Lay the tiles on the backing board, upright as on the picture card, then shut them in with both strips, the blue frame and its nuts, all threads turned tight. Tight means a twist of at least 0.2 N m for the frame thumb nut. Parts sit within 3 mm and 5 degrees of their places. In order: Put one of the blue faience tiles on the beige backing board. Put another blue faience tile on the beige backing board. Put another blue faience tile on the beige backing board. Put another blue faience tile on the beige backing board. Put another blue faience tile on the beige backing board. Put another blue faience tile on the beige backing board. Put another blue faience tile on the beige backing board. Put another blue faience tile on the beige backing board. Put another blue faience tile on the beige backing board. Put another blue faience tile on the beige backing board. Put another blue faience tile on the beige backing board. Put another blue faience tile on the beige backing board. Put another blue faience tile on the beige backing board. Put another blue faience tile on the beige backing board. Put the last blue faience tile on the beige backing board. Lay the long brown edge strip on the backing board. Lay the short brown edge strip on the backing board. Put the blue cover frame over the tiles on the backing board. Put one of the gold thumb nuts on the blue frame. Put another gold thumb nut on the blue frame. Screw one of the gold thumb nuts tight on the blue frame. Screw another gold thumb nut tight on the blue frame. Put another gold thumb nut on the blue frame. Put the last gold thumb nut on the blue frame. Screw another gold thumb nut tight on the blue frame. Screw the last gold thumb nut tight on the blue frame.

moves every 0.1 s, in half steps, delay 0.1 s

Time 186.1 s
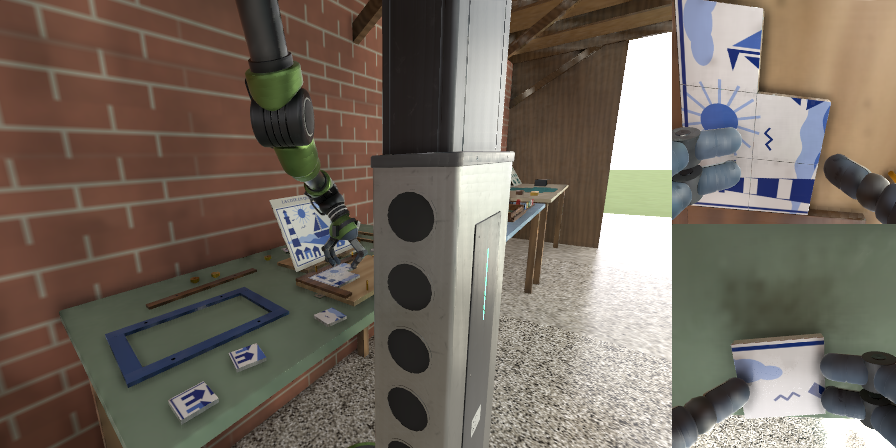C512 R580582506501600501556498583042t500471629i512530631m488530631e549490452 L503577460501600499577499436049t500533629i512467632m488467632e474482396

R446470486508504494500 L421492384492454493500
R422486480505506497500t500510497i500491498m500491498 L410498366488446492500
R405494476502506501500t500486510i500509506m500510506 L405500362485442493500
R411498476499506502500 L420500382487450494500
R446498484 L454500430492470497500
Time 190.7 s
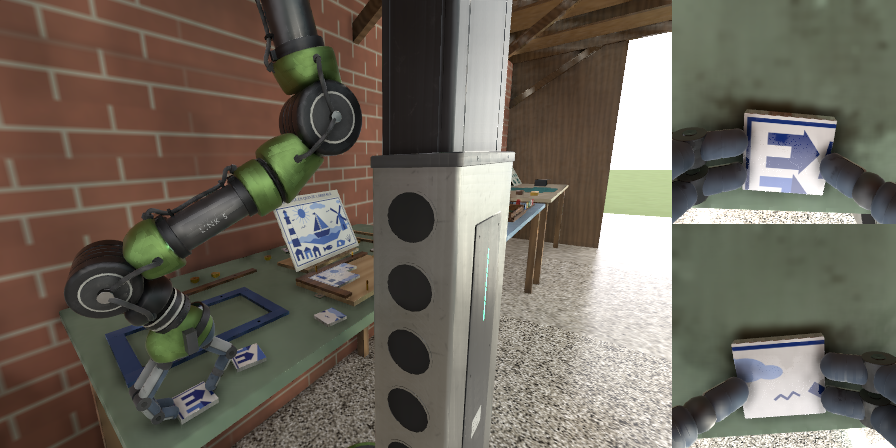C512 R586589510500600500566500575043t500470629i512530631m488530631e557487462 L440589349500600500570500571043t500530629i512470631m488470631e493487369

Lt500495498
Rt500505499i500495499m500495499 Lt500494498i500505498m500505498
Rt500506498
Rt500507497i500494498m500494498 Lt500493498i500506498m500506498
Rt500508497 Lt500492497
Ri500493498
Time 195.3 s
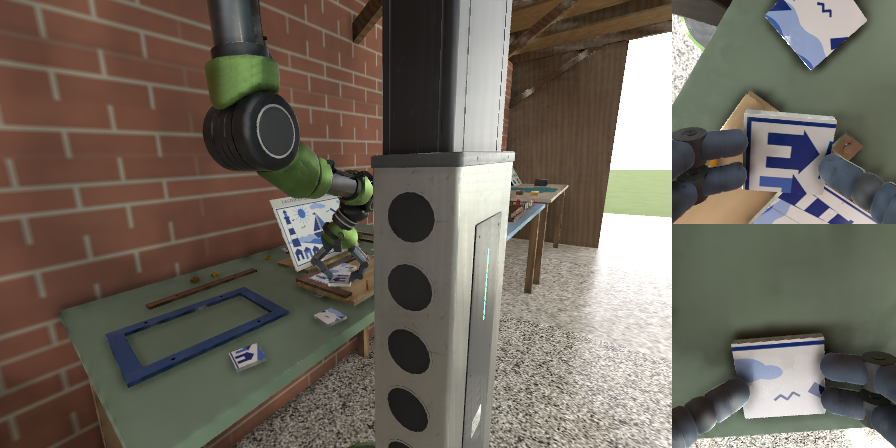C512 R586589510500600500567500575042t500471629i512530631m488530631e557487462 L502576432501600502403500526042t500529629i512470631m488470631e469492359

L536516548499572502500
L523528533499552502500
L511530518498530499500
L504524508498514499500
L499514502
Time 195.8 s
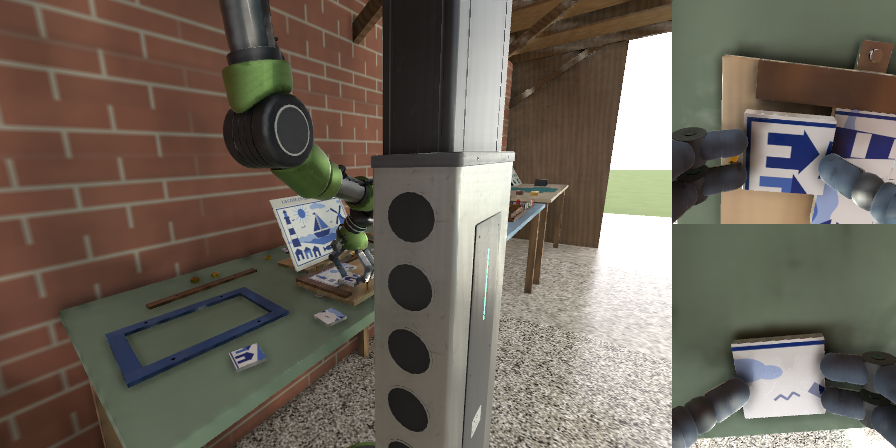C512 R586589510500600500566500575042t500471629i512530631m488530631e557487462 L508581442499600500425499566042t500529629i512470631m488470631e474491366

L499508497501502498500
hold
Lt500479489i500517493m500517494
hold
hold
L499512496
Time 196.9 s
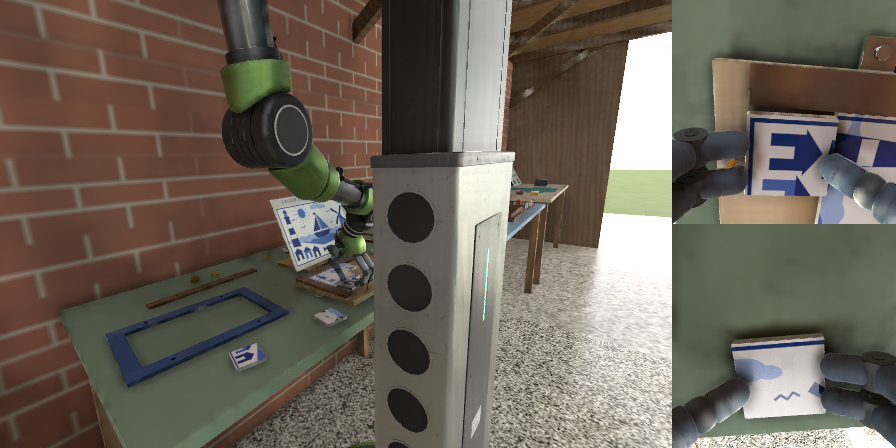C512 R585589509500600500566500575042t500471629i512530631m488530631e557487462 L507584441502600500427502568042t500531629i512471630m488471628e474491366

L494504498i500518493m500518494
L492500497t500478488i500519492m500519492
Rt500520490i500484493m500484493 L492502497t500478489
L495504496t500483492i500515494m500515494
Lt500494498i500505498m500505498
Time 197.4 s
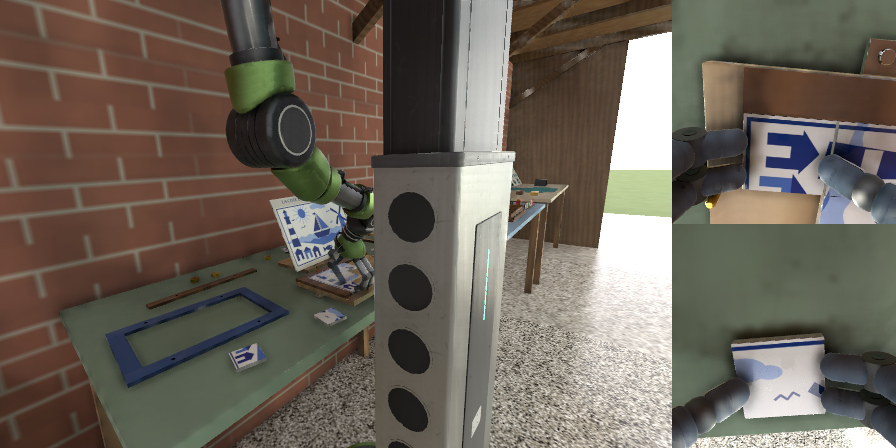C512 R586589510500600500567500575042t500471629i512530631m488530631e557487462 L507586441500600500426500567042t500529628i512470631m488470630e475491367

Lt500501500i500499500m500499500
Lt500502500i500498500m500498500
L495504496
hold
Lt500503501
Lt500504502m500499501
Li500499501
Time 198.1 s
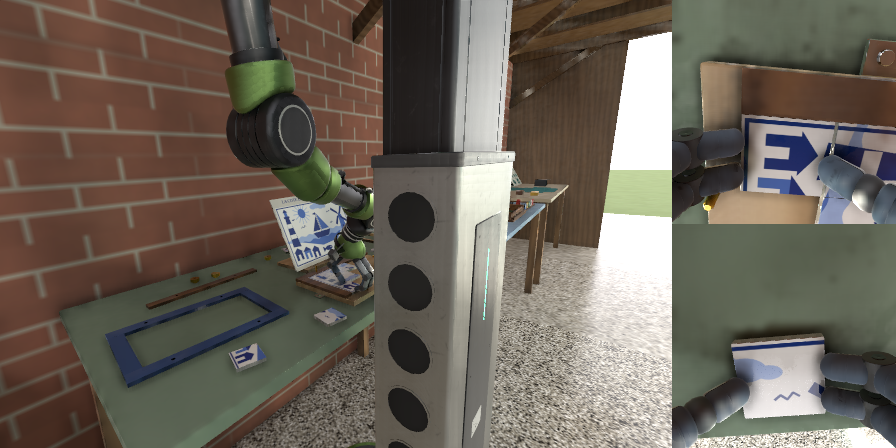C512 R586589510500600500566500575042t500471629i512530631m488530631e557487462 L507586441500600500426500567044t500529627i512468631m488468630e475491367

Lt500505502m500499501
hold
Lt500506502
Lt500506503
R498490499 L495496496t500507503
R498476499 L495484496
R496452499503502499500 L493464496498498499500t500507503
R492434497504504495500 L491448490498494499500t500503500i500500499m500500499
R475436492506504494500 L477450469500484500500t500498499
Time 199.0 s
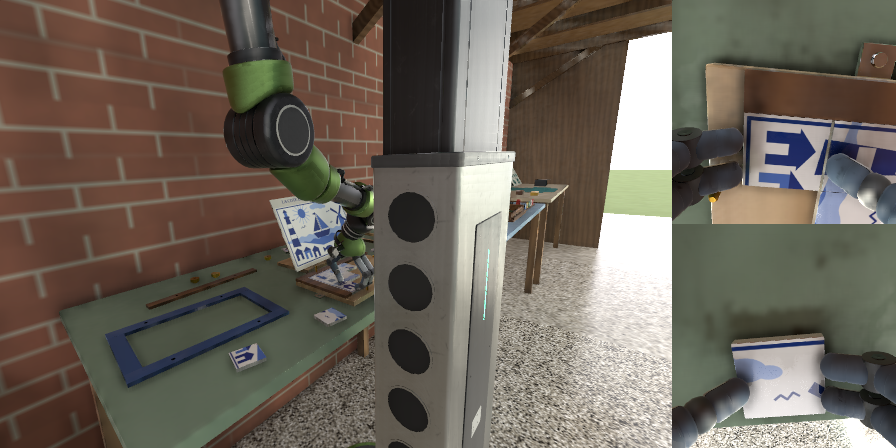C512 R586585510500600501567499574042t500471629i512530631m488530631e555488459 L506583441500600500426500567051t500535630i512467632m488467631e474491365

R452450486506502494500 L460464444500470500500
R417470476506502496500 L436482415500454500500
R390486469 L416494393500440500500
R369494462 L404500379500432500500
R360498459499498502500 L400500371500428500500
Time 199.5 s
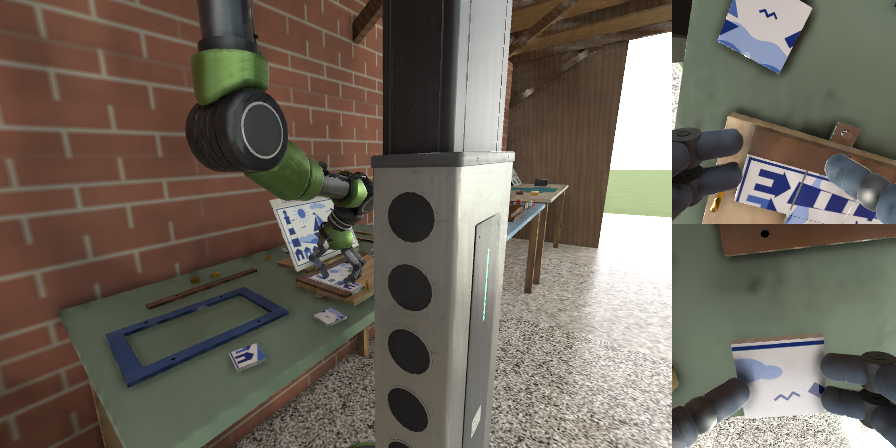C512 R572576507505600505568493573042t500471629i512530631m488530631e544491444 L495576427500600500410500544049t500533629i512468631m488468630e464492352

R356498457499498504500 L399500369499428502500
R356500457498498506500 L399500369497428501500
R356500457496498507500 L400500371497428501500
R360502459495498509500 L403500374500428500500
R373506463497498509500 L410506381499432502500
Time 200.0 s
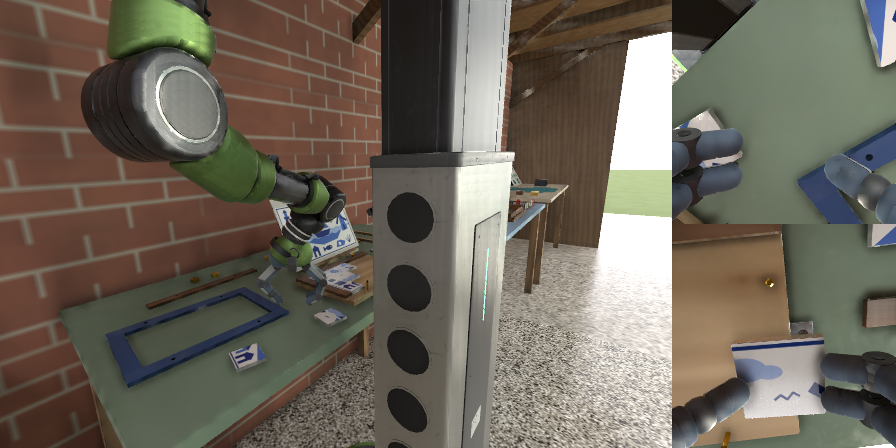C512 R539575498504600503567495574042t500471629i512530631m488530631e540491428 L472576398500600500401500488049t500533629i512468631m488468630e453487329

R391514467497498508500 L420514395499440502500
R424524476 L442530421497456501500
R452532486499500504500 L464542450499472502500
R477530494 L482540477499486502500
R489520501499502502500 L492530491
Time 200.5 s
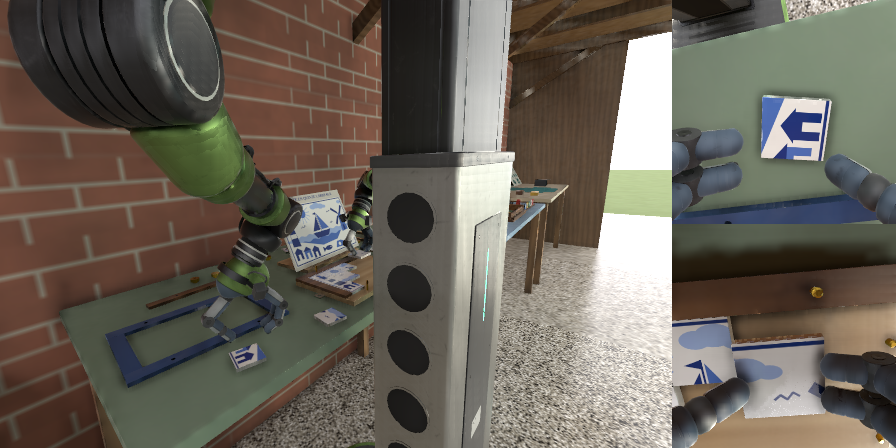C512 R517579491500600501566499575042t500471629i512530631m488530631e543491425 L455581376500600500415500448049t500533629i512468631m488468630e462481312

R497510501
L500506500
hold
hold
hold
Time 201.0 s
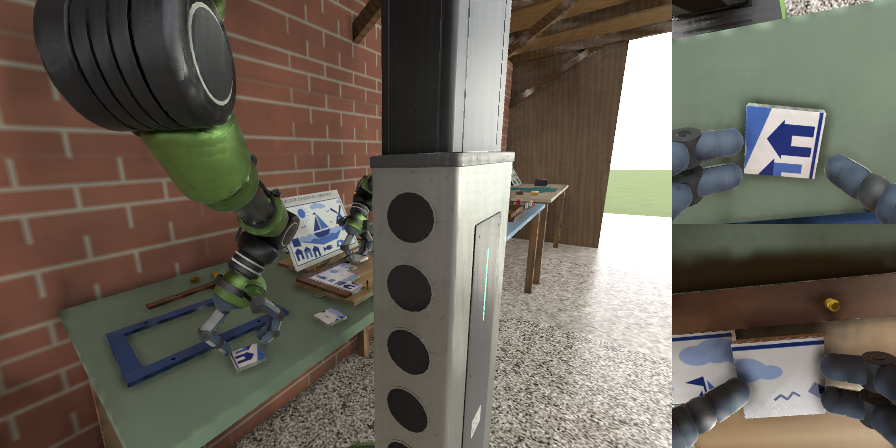C512 R515582491500600500567500574042t500471629i512530631m488530631e543491427 L454585375500600500416500446049t500533629i512468631m488468630e463481313

hold
hold
R502500501 L502500501
hold
L502498501
hold
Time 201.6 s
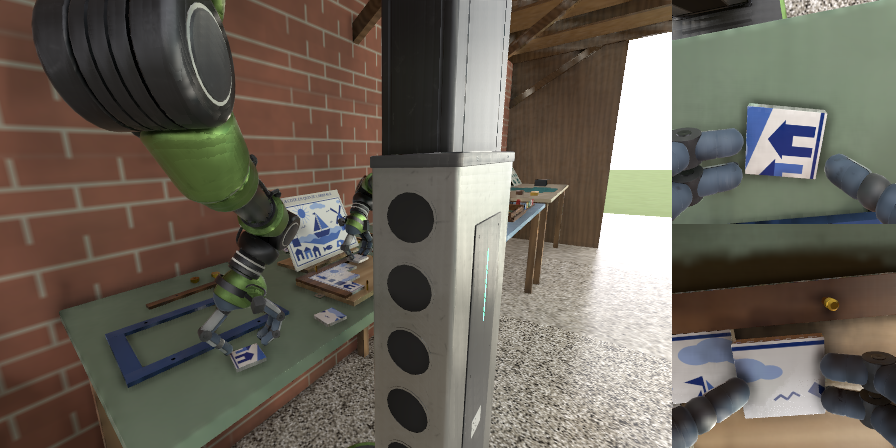C512 R515582491500600500567500574042t500471629i512530631m488530631e543491427 L454585375500600500416500446049t500533629i512468631m488468630e463482314

hold
hold
R500506500 L500504500
R497512501 L500510500
R497516501 L501520503
R497516501 L502526501
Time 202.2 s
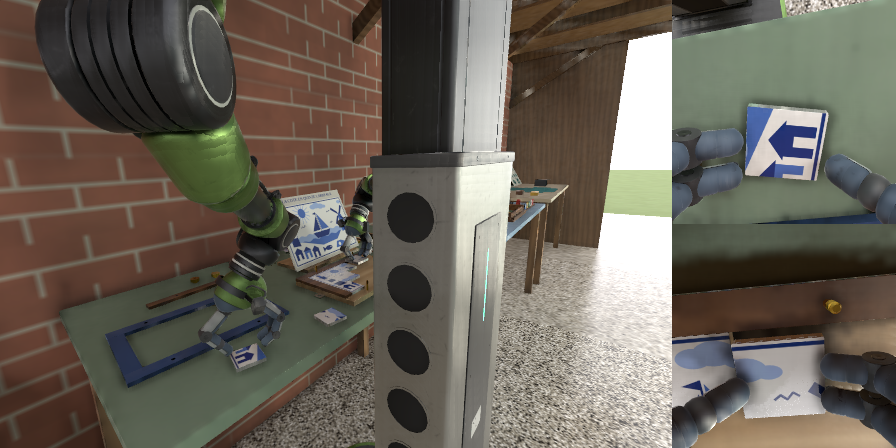C512 R515583491500600500567500574042t500471629i512530631m488530631e543491427 L454586376500600500416500446049t500533629i512468631m488468630e463482314

R496510501 L502522501
R494506500 L500516500t500496500i500505500m500505500
R492500499 Lt500495500
R494500500 L500500500m500505500
R496500501 Lt500496499i500503499m500502499
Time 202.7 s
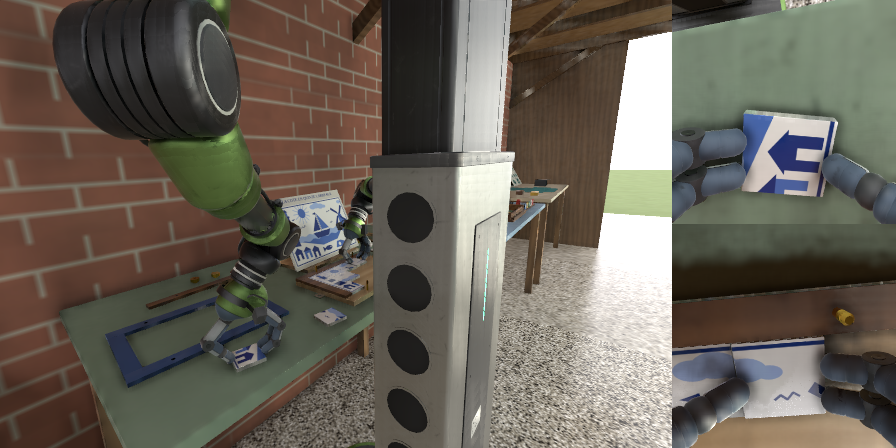C512 R514585491500600500567500574042t500471629i512530631m488530631e543491429 L454590376500600500416500446045t500531629i512470631m488470631e463483316

R496504501500500500500t500515493i500487495m500487495 L501498498m500502499
Rt500505498i500496499m500496499 Lt500496499i500504499m500504499
Rt500499500i500501500m500501500 Lt500495499
Rt500497500i500502500m500502500 Lt500495498i500505499
Rm500502500 Lt500494498m500505499
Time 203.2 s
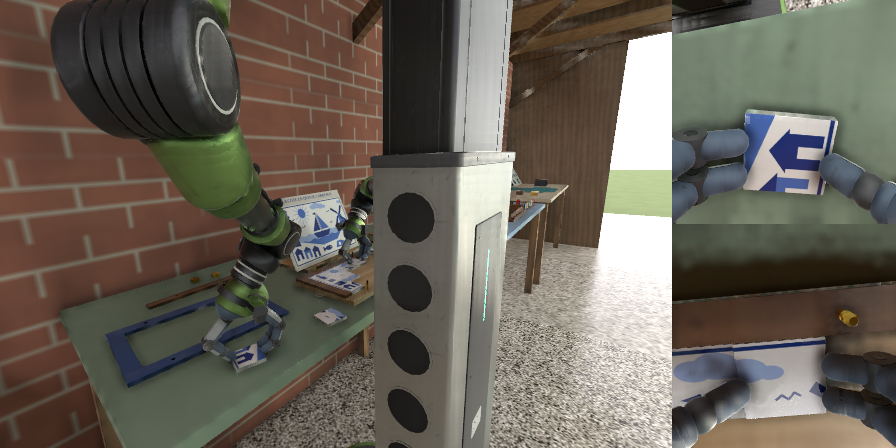C512 R514586491500600500567500574042t500471628i512531631m488531631e543491429 L454589376500600500416500446042t500530629i512471631m488471631e463483316

Lt500493497i500506498
Rt500497501 Lm500506498
Rt500496502 Lt500492497i500507498m500507498
hold
Rt500495502 Lt500491496i500508497
hold
Rt500494502 Lt500490496i500509497m500508497
L500498500
R499496497t500493502 L500488500t500488495m500509496
R499490496 L500474500
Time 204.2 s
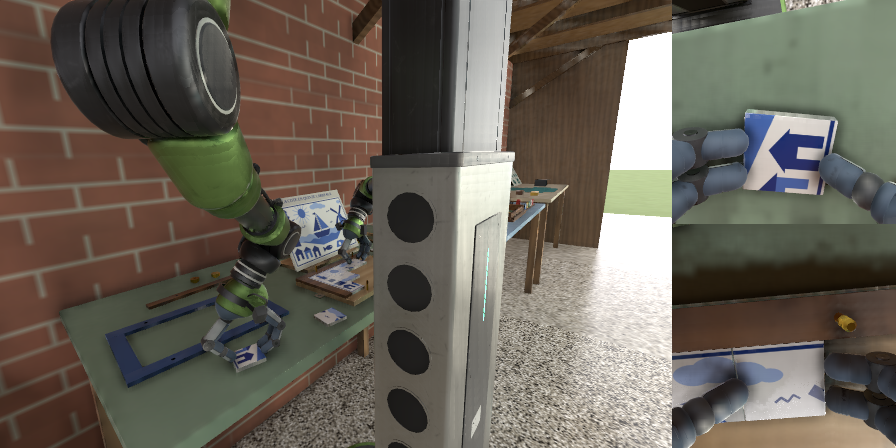C512 R513586492500600500567500574045t500470628i512532631m488532631e543491429 L454589376500600500416500446042t500530629i512471631m488471631e463483316

R499476496 L504450501502498501500i500510496m500510496
R502460501t500499500 L508432507503492503500t500487494i500511496m500511496
R508450507500502500500t500503500 L525436525506480502500
R518448515500506500500 L542454550506464500500t500486494i500512496
R536454531500514500500 L565476581508446496500
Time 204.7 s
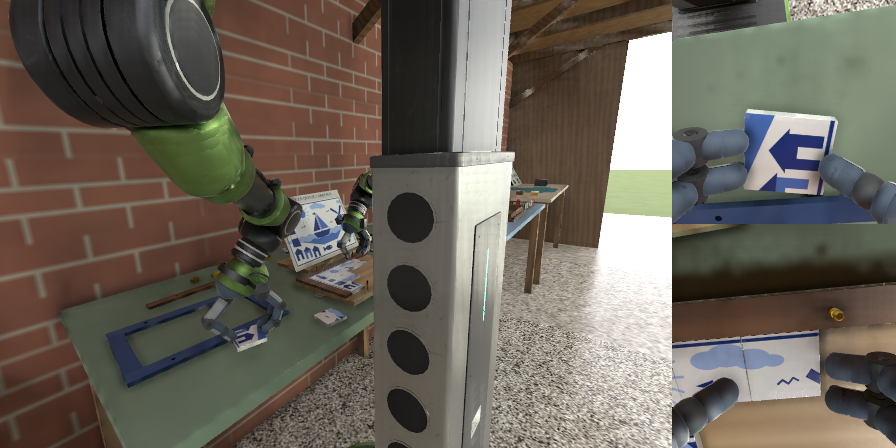C512 R514579492500600500567500574051t500464630i512532631m488532631e543491427 L456578377498600502419500442042t500530629i512471631m488471631e460481312

R552462547500522500500 L583490604507430492500t500484493i500513495m500512496
R569464566500530500500 L596498621505420491500
R581462574498534499500 L600500627503416491500t500483492m500513495
R589458581498538499500 L602500628501414490500
R591458581501538498500 L602500628499414489500t500482491i500514494m500514494
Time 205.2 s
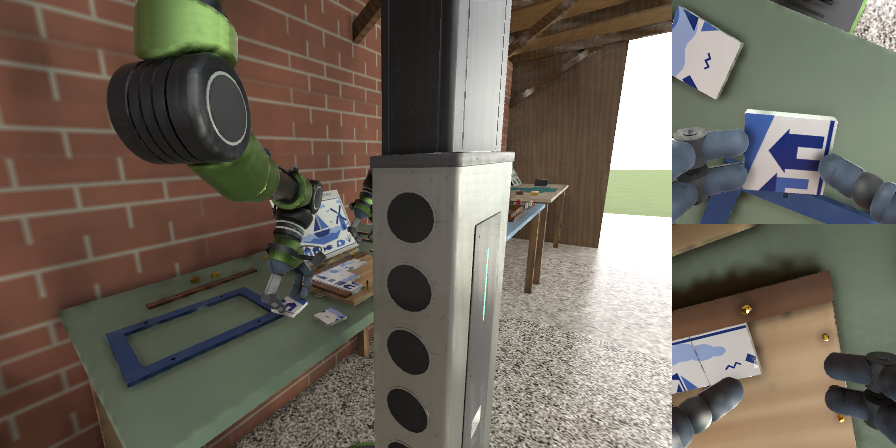C512 R526570503499600500579501561048t500467630i512532631m488532631e541491430 L474576401500600507460507408042t500530629i512471631m488470631e461489334

R591458581501538498500 L602498628499414491500
R591458580501538498500 L602498628496414492500
R591458581501538498500 L602498628494414492500t500481490i500516494m500515494
R591458581501538498500 L603500626494414492500
R587458578501538498500 L595502617496418492500
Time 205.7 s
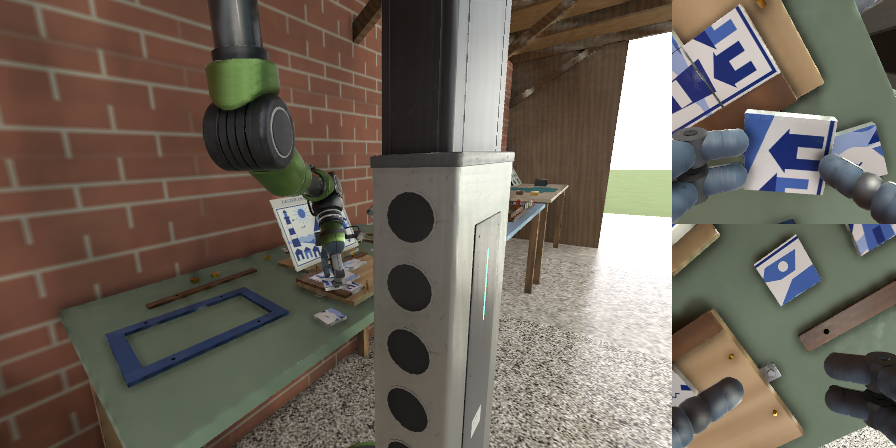C512 R547560522499600500594501534048t500467630i512532631m488532631e543491445 L498576430500600506527506404042t500530629i512471631m488470631e470491365

R581460572501536498500 L583508604496426494500
R567466557500530500500 L561520576497444497500
R551472543500522500500 L538530549496462499500
R531482525501514498500 L520530522496478501500
R516488514 L508520509
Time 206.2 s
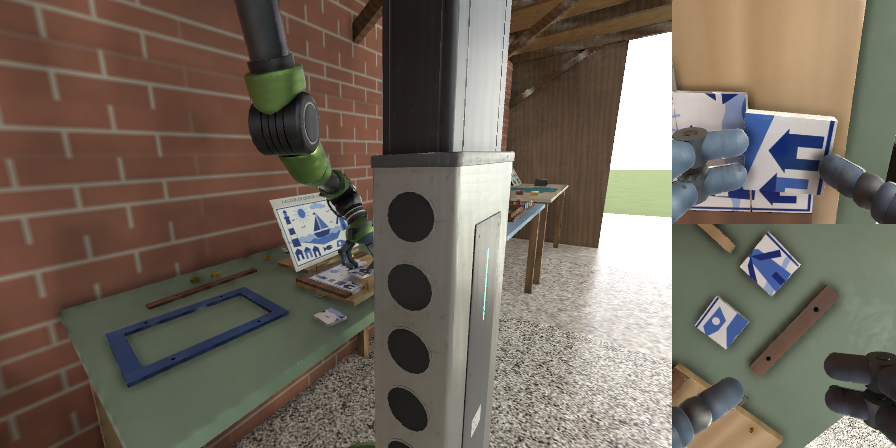C512 R564552538499600499600501508048t500467630i512532631m488532631e550489459 L515579451501600502571501429042t500530629i512471631m488470631e478485389

L502508501497496501500
hold
hold
hold
hold
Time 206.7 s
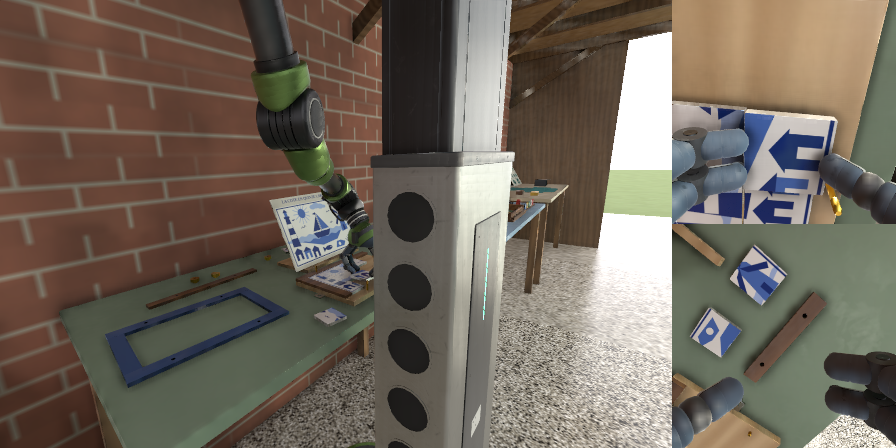C512 R566551540500600500600500505048t500467630i512532631m488532631e551488461 L516582453500600500574500433042t500530629i512471631m488470631e479483393

hold
R499496496
hold
hold
R499498496
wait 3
L499506497
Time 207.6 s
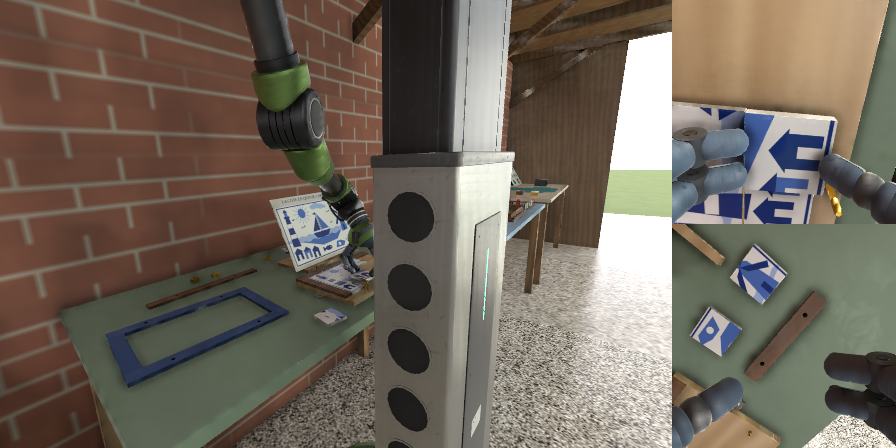C512 R566551540500600500600500505048t500467630i512532631m488532631e551488461 L516582453500600500574500433042t500530629i512471631m488470631e479483393

L499514496
L499518496
L497516495
L495510496
L493504496
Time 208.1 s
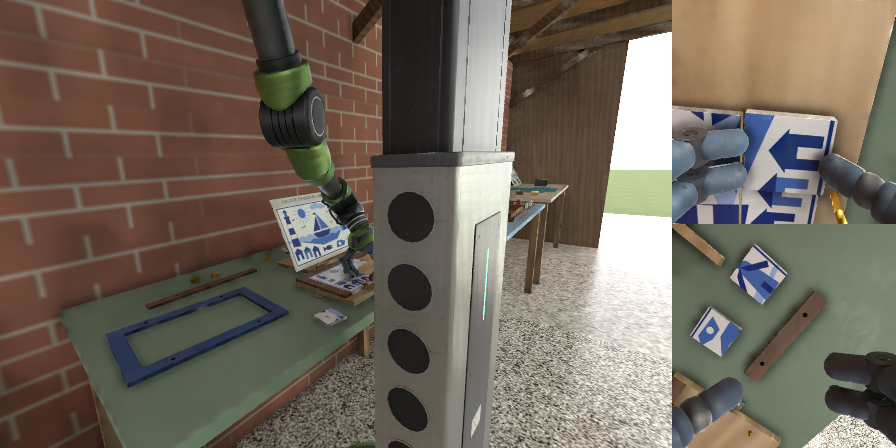C512 R566551540500600500600500505048t500467630i512532631m488532631e551488461 L516585452500600500574500433042t500530629i512471631m488470631e480482395

L492500497
L493498496
L495500496
L497504497t500485493i500513495m500512495
Lt500495498i500504499m500504499
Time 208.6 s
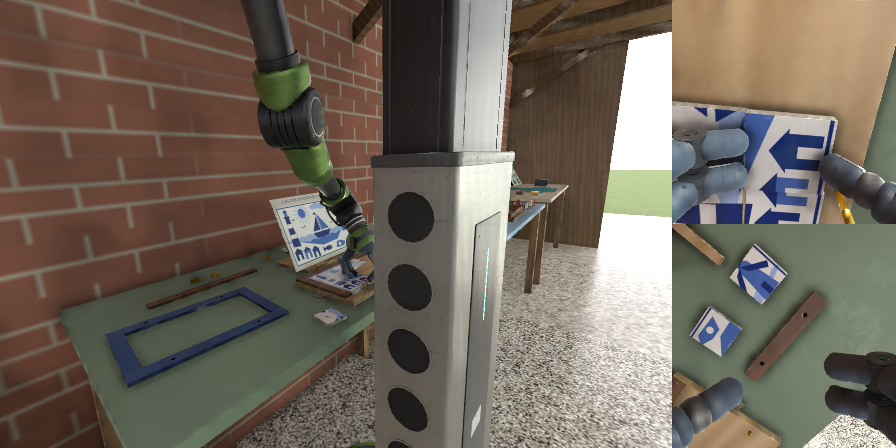C512 R566551540500600500600500505048t500467630i512532631m488532631e551488461 L515585452500600500574500433042t500530629i512471631m488471631e480482395

Lt500501500i500499500m500499500
Lt500502500i500497501m500497501
Lt500502500
hold
Li500496501m500496501
hold
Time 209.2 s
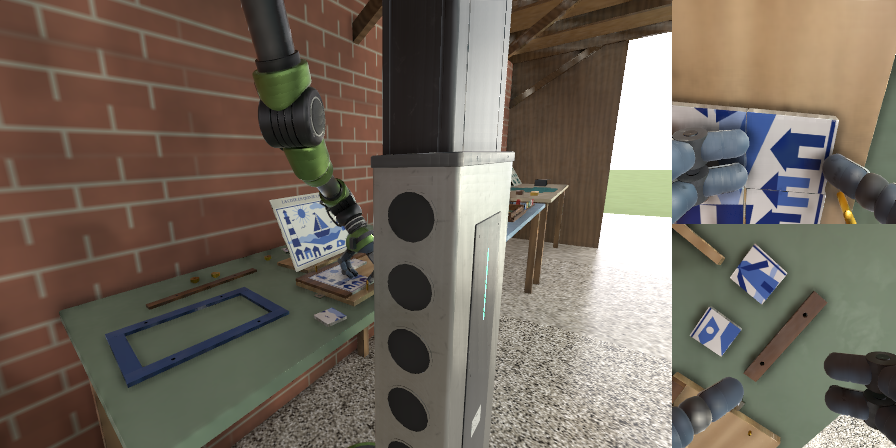C512 R566551540500600500600500505048t500467630i512532631m488532631e551488461 L515586452500600500574500433045t500532629i512471630m488471630e480482396

Li500495501m500495501
hold
Li500495502
Lm500496502
Li500496502
L499496496
L499486496i500496502
L499468496501498498500
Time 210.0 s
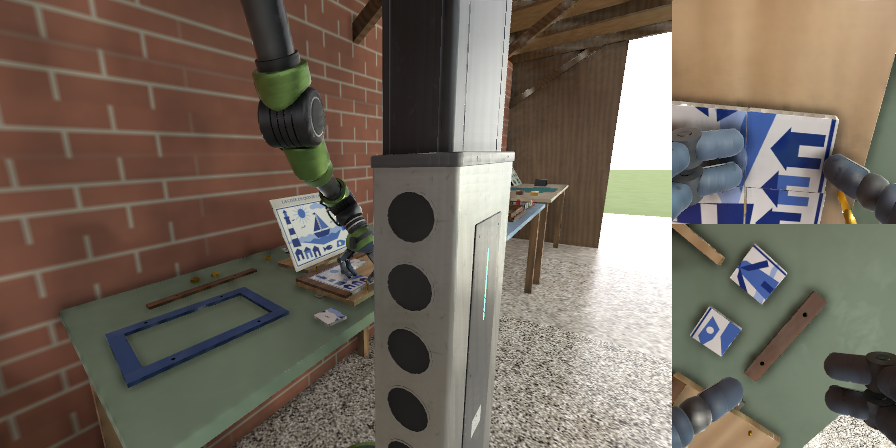C512 R566551540500600500600500505048t500467630i512532631m488532631e551488461 L515585452499600500574500433048t500532629i512467631m488467631e480482395

L496450492501494498500i500501499m500501499
L491450478500482500500i500503499m500502499
L482462460500466500500m500503499
L467478434500444500500
L456490413500424500500
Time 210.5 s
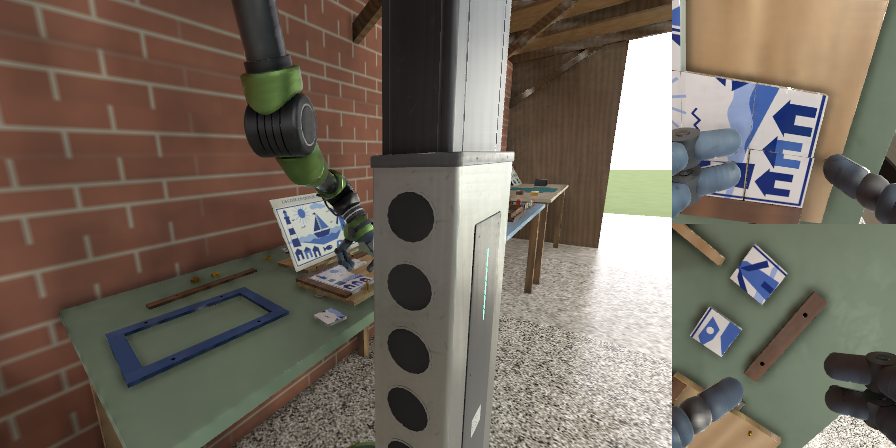C512 R566551540500600500600500505048t500467630i512532631m488532631e551488461 L513577449500600500581500441049t500532629i512467631m488467631e475487383

L448498398500408500500
L446500391500400500500
L445500388500396500500
L445500388500398500500
L450508399502408501500
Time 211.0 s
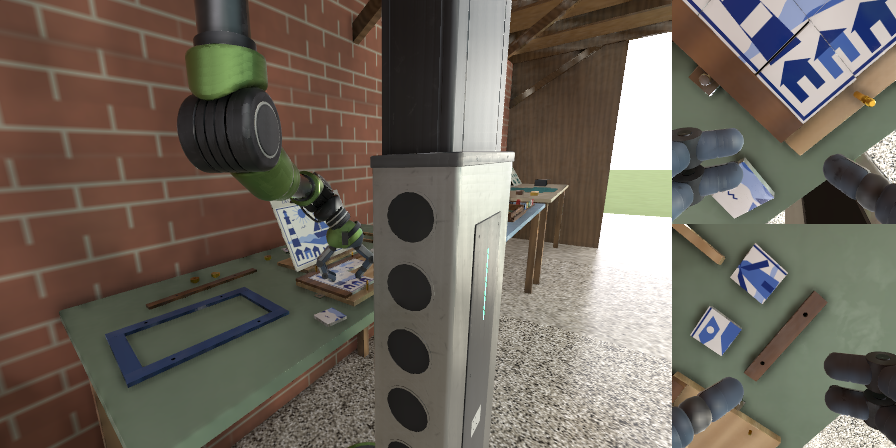C512 R566551539500600500600500505048t500467630i512532631m488532631e551488461 L502576427500600499600500507048t500532629i512468631m488468631e465491347

L457518414502422501500
L470534439502444501500
L481542462502466501500
L491538482502484501500
L496526492
